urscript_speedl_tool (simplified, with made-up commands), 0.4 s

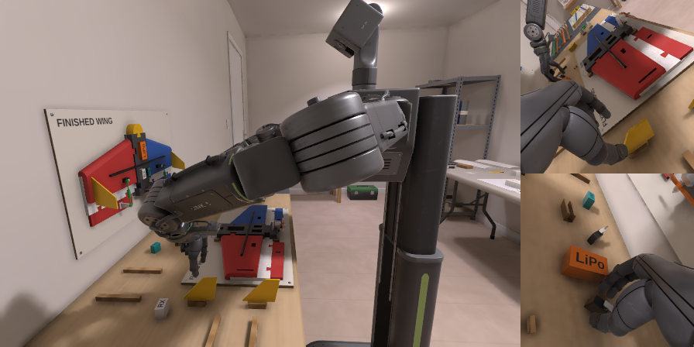R -284 400 966, -1 100 0, -78 0 -63, 28, tips 13 19 104, 20 59 106, 5 59 105, -8 34 56, -18 33 50. L -144 321 504, 0 100 0, -8 0 -100, 25, tips 13 -13 104, 13 -65 106, 5 -36 62, -9 -34 55, -18 -33 50. Base. Camera 426, -1 23 97, 100 3 0

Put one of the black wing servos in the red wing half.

right: speedl(in_tool([0.000, 0.000, 0.000, 0.00, 0.00, 0.00]), a=5)
right: rq_move(206)
right: set_thumb([0.000, 0.015, 0.000])
right: set_index([0.000, -0.022, -0.001])
right: set_middle([0.000, -0.016, 0.000])
right: set_ring([0.000, 0.000, 0.000])
right: set_little([0.000, 0.000, 0.000])
left: speedl(in_tool([0.000, 0.000, 0.000, 0.00, 0.00, 0.00]), a=5)
left: rq_move(176)
left: set_thumb([0.000, 0.000, 0.000])
left: set_index([0.000, 0.000, 0.000])
left: set_middle([0.000, 0.000, 0.000])
left: set_ring([0.000, 0.000, 0.000])
left: set_little([0.000, 0.000, 0.000])
set_base([0.000, 0.000, 0.000])
